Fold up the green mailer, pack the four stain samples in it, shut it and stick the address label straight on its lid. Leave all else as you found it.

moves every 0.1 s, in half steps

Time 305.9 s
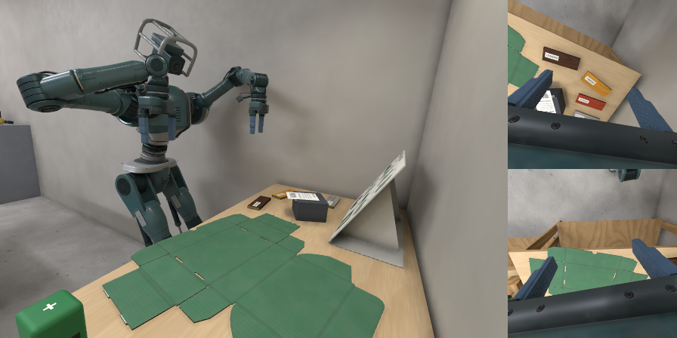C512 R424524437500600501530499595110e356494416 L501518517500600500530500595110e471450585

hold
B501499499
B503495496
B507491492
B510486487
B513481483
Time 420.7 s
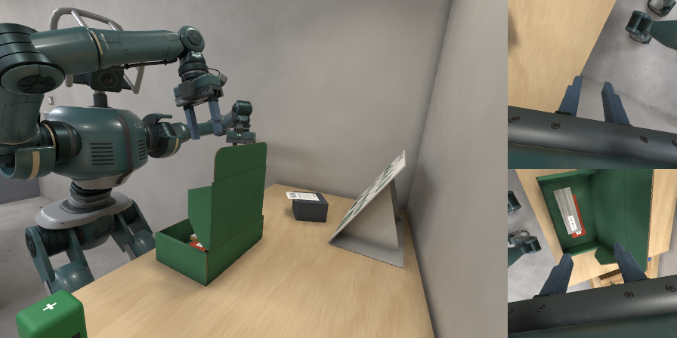C512 R470514397525596487585472456060e404484355 L484550488498600494403500526030e454516556

L496516455480494504500
L493518447475494506500
L492518439471492507500
L490516431469488509500
L489514425465486513500
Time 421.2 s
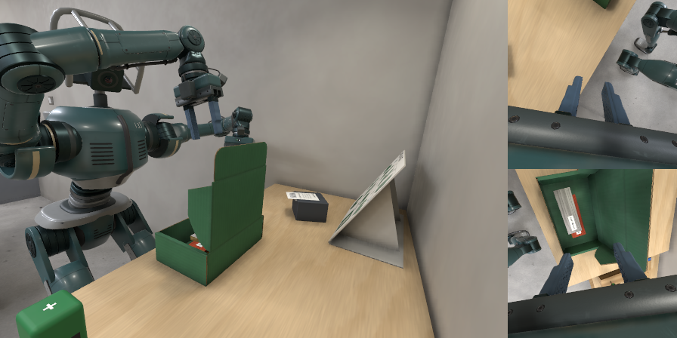C512 R470514397525596487585472456060e404484355 L482554472493595470402499517030e455517555

L489510421461484514500
L490506417458480516500
L490500415456476520500
L490494415454474524500
L495488419453470526500
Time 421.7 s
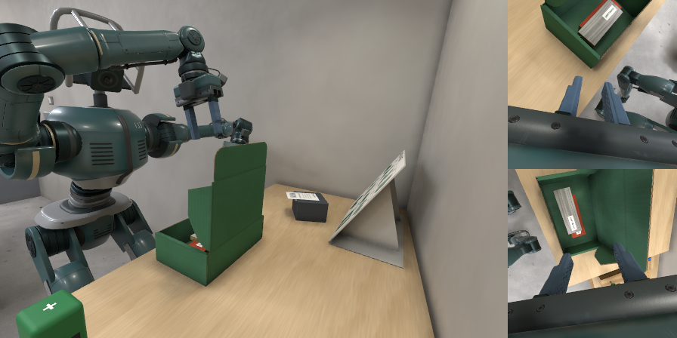C512 R470514397525596487585472456060e404484355 L480554450488575435401484500030e456519554

L501482422453466528500
L509478428451464532500
L516476437451462534500
L527474448453458536500
Re500500500 L536474457454454538500e500522500
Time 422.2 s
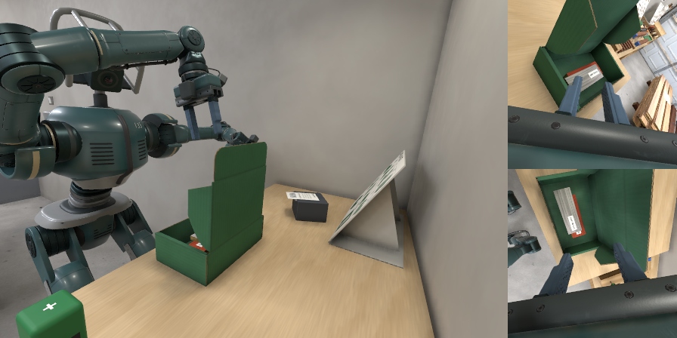C512 R470514397525596487585472456060e404484355 L484548434499539408415452480030e457523554

L545478470456452538500
L554486485458450538500
L560490500458448538500
L563500512460448539500
L564508524464448537500
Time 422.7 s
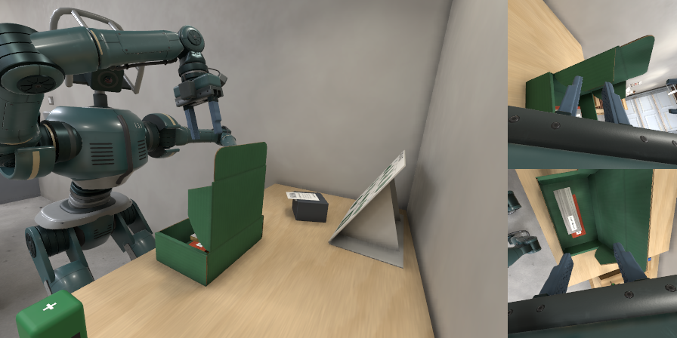C512 R470514397525596487585472456060e404484355 L499546432534510407449418473030e457527554

L563516534469448535500
L560524544471448533500
L555532553473450530500
L551536559476452526500
L542538564480452524500
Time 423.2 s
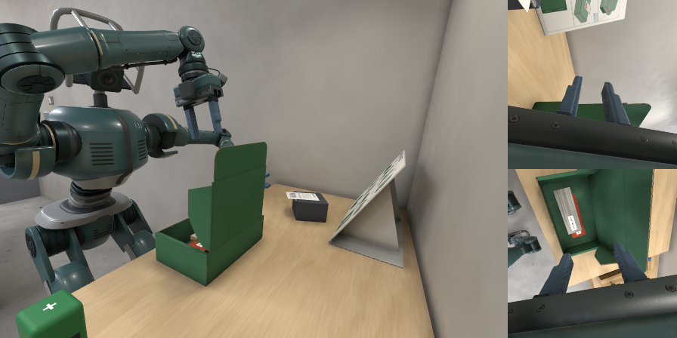C512 R470514397525596487585472456060e404484355 L513554445570504429486403480030e456530554

L534540563482454522500
L526540565484458521500
L520538562488462517500
L515536560491464513500
L509532551493468511500
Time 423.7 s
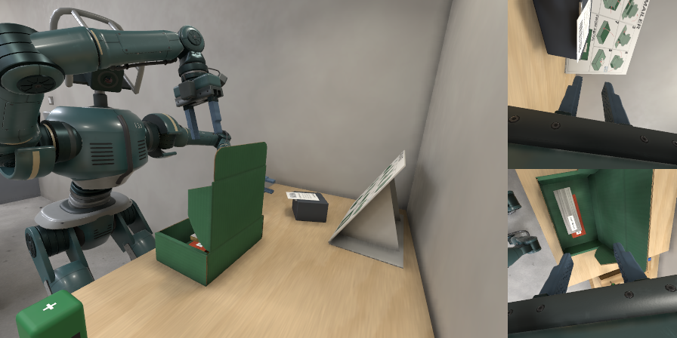C512 R470514397525596487585472456060e404484355 L519564462590510458507401491030e456533554

L506528545493474509500
L503522536495480508500
L501518530497484506500
L500512520498488504500
L501506510
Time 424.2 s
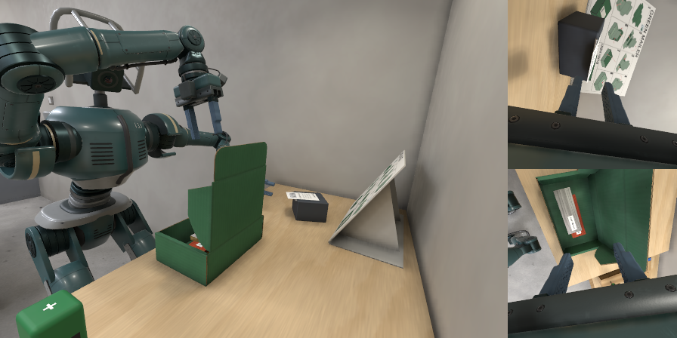C512 R470514397525596487585472456060e404484355 L519568469595514471513401496030e455534554

L500502502
hold
hold
R542498484500502498500
R583496468498504498500
R602500461498506498500
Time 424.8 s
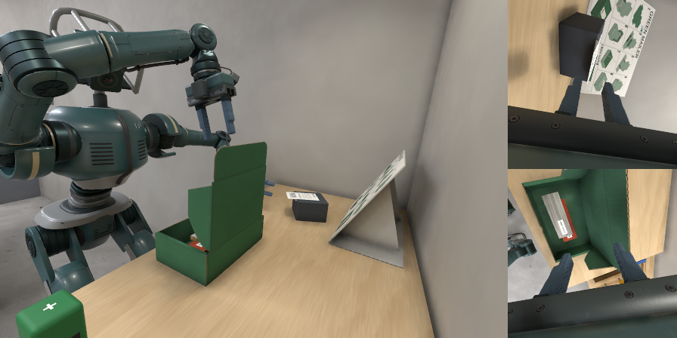C512 R481513392525596486584471454060e407485359 L519569470595514471513401496030e456534554

R596506465498504496497
R573530471498502496500
R550556479496502496496
R530576485496502496500
R517580490497500494489
